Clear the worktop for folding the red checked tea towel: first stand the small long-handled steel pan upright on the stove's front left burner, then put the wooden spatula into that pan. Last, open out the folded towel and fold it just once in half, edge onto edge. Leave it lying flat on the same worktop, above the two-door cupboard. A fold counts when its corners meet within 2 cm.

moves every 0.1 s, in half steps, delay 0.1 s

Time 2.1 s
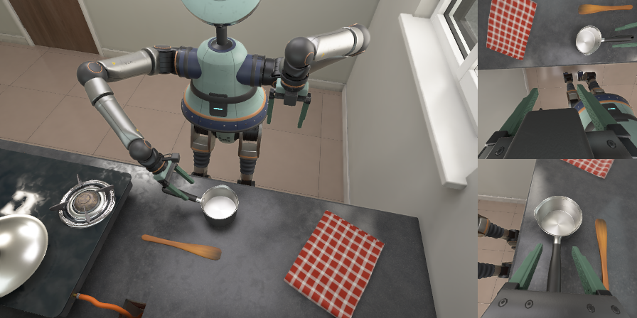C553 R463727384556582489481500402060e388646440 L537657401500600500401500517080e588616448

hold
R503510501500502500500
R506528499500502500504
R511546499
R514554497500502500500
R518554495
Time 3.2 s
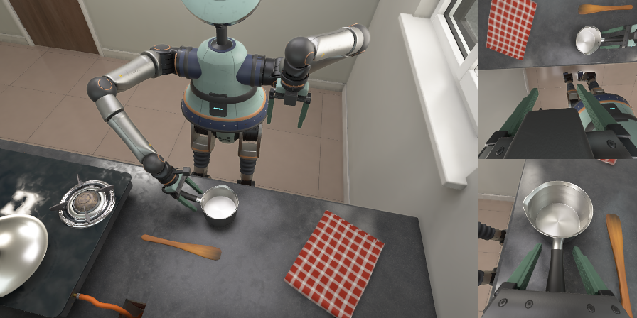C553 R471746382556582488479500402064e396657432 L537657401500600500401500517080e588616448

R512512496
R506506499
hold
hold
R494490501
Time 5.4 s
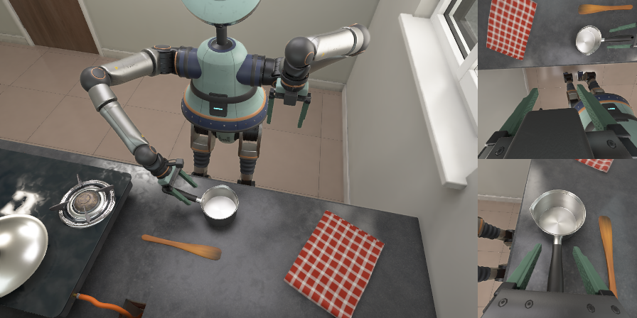C553 R465736384556582488479500402064e390651437 L537657401500600500401500517080e588616448

R519536497
R520532496
R522528495
R522526495
R518520495
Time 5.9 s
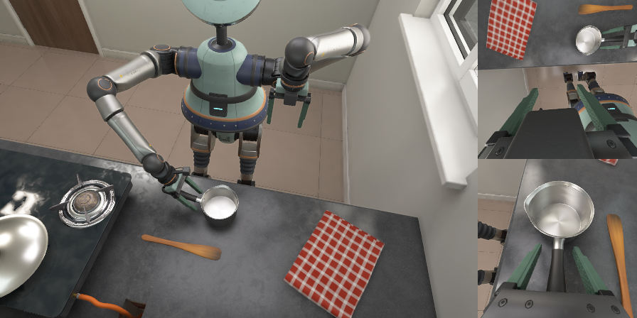C553 R470745383556582488479500402064e395657432 L537657401500600500401500517080e588616448

R512516498
hold
R502504499
hold
hold
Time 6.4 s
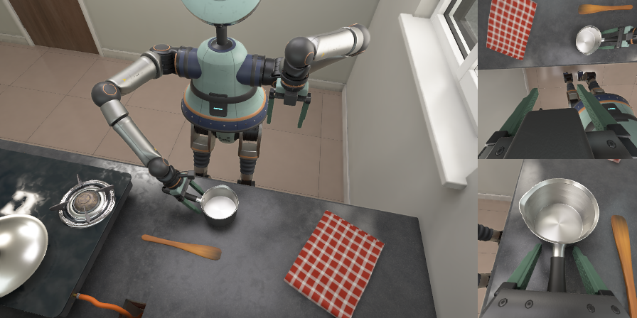C553 R473748382556582488479500402064e397659431 L537657401500600500401500517080e588616448

R500498500500498500494
R502498499500496500484
hold
R500500500
hold
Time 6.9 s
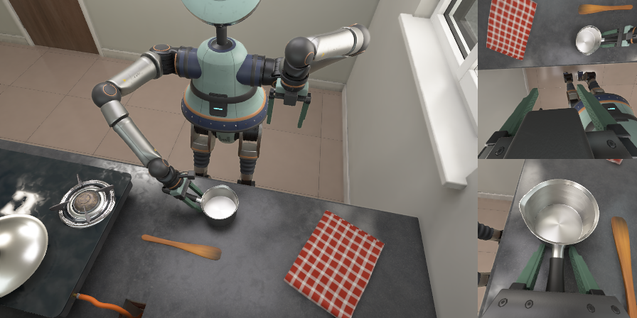C553 R473748382556582489481500402048e397659431 L537657401500600500401500517080e588616448

hold
hold
R499500498500500500460
R499500498500500500460
R500500500500500500460
R500500500500500500463
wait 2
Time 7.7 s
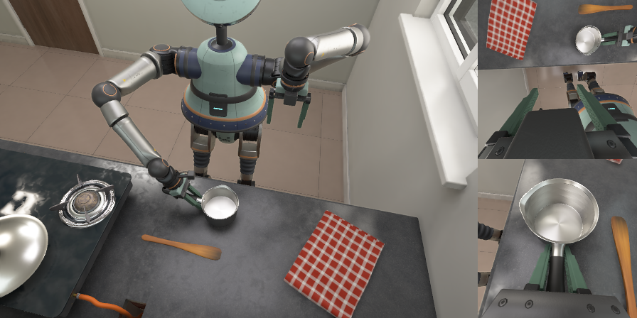C553 R473748382556582489481500402025e397659431 L537657401500600500401500517080e588616448

hold
hold
R503476501
R503450501
R499426498499504498500
R488416502499506498500
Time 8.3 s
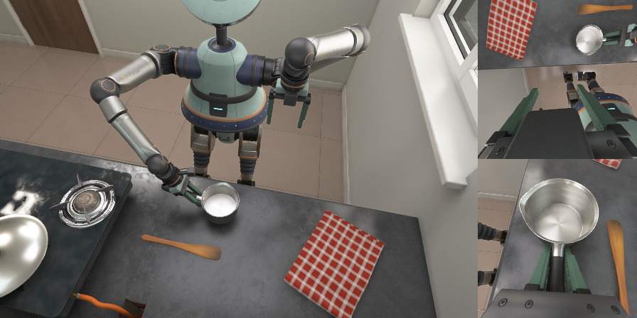C553 R473739382556582489480500402025e396653433 L537657401500600500401500517080e588616448

R470420503499512498500e474444532
R451432506501518497500e464448542
R432444509501526497500e447464553
R418452512499530498500e432482564
R414456512499532498500e428494570
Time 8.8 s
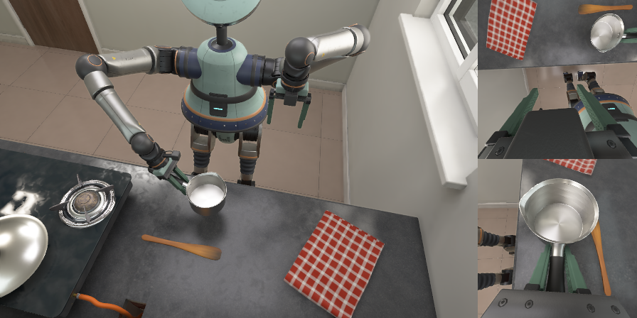C553 R458722384552582478461500408024e384641446 L537657401500600500401500517080e588616448

R414458512501532497500e432506572
R413458510501532497500e436516575
R411456511500532500500e438526579
R409456512500532500500e444534578
R411458511499532498500e452536576
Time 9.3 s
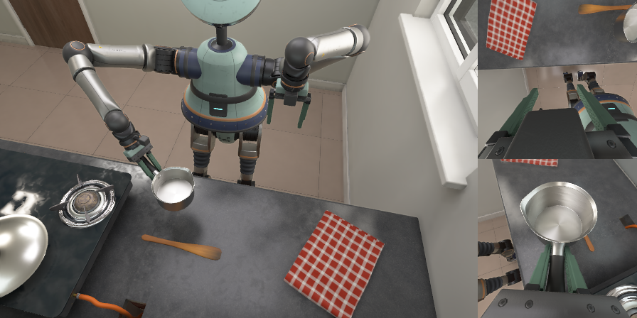C553 R433711387543582463435500424025e367645467 L537657401500600500401500517080e588616448

R410458510499534498500e459540572
R411458511500534500500e470534563
R410460510500534500500
R412466506497534499500
R413476503497534499500
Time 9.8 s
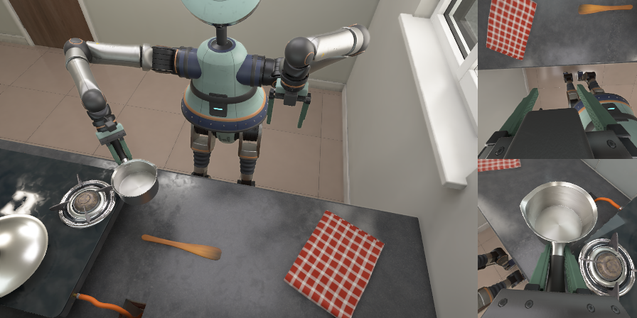C553 R408700390529582451414500449025e360653484 L537657401500600500401500517080e588616448

R416486504500534500500
R415494502500534500500
R414500500499534498500
R416506500497532499500
R422512498498530501500
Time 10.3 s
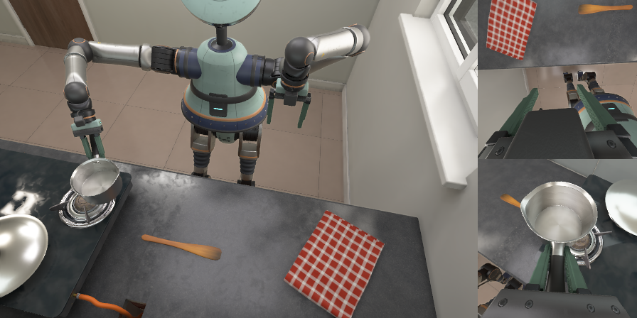C553 R385700390512582444402500479025e358659492 L537657401500600500401500517080e588616448

R437518497498526501500
R454522495498520501500
R475524495500510500500
R489520497500504500500
R499510498
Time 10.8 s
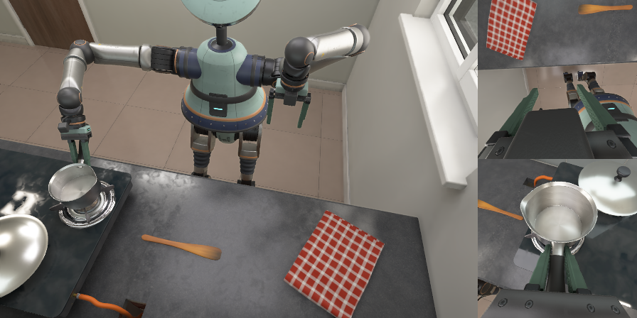C553 R374706389503583444400500495025e358661493 L537657401500600500401500517080e588616448

hold
hold
R500496500497500499500
hold
hold
R500500500
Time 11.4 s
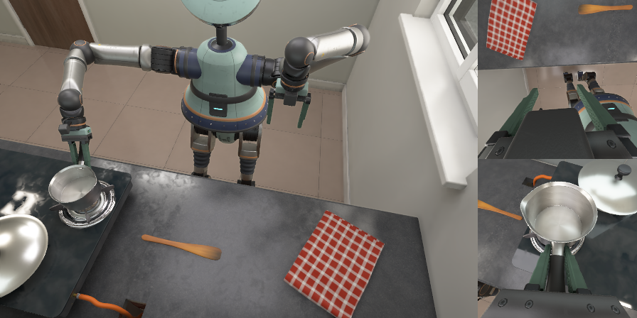C553 R374706389503582443400500495025e357661493 L537657401500600500401500517080e588616448

R500504500
R500506500
R503506501
R501508502498500501500
R501510502
